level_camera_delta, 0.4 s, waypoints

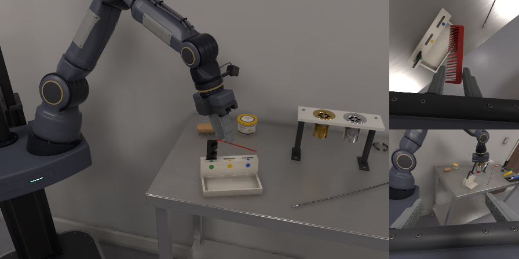R -482 315 548, 72 28 63, 70 -30 -65, 110. L 75 471 778, 29 94 -16, 56 -31 -77, 29. Camera 648, 0 50 86, 100 0 0

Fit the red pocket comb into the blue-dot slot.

R500500500500500500500 L530474519461464533496
